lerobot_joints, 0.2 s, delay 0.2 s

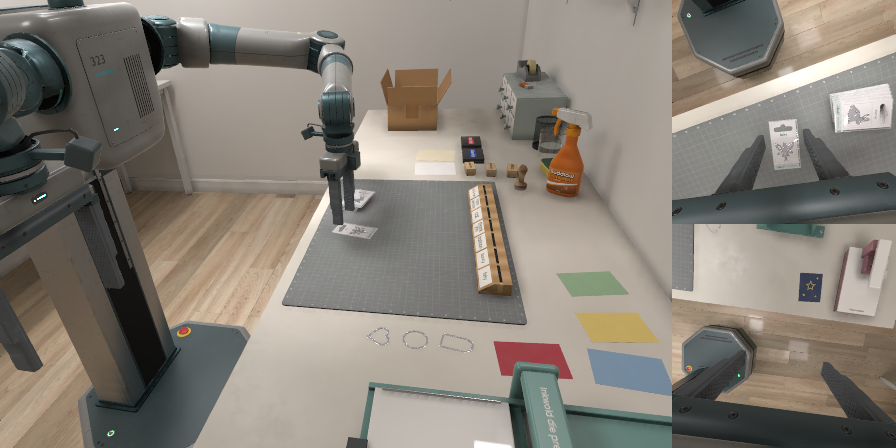R joints 13 111 -20 129 -77 73 -149, 366 -507 242, 0 0 -100, 0 -100 0, 128. L joints 80 32 -99 109 77 -80 -112, 544 123 48, 0 0 -100, 19 98 0, 64. Torso joints 692. Base. Camera 773 -828 564, -22 84 -49, 97 22 -7
{"right_j1.pos": 13.0, "right_j2.pos": 111.0, "right_j3.pos": -19.8, "right_j4.pos": 128.5, "right_j5.pos": -77.1, "right_j6.pos": 72.9, "right_j7.pos": -149.5, "right_grip.pos": 100, "left_j1.pos": 79.9, "left_j2.pos": 32.1, "left_j3.pos": -98.6, "left_j4.pos": 108.6, "left_j5.pos": 77.2, "left_j6.pos": -79.7, "left_j7.pos": -112.4, "left_grip.pos": 50, "t1.pos": 692.3, "forward.pos": 0.0, "left.pos": 0.0, "turn_left.pos": 0.0}

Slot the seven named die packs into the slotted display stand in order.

{"right_j1.pos": 13.0, "right_j2.pos": 111.0, "right_j3.pos": -19.8, "right_j4.pos": 128.5, "right_j5.pos": -77.0, "right_j6.pos": 72.9, "right_j7.pos": -149.5, "right_grip.pos": 100, "left_j1.pos": 79.7, "left_j2.pos": 32.1, "left_j3.pos": -99.2, "left_j4.pos": 108.6, "left_j5.pos": 76.7, "left_j6.pos": -79.2, "left_j7.pos": -114.9, "left_grip.pos": 50, "t1.pos": 691.9, "forward.pos": 0.0, "left.pos": 0.1, "turn_left.pos": 0.0}
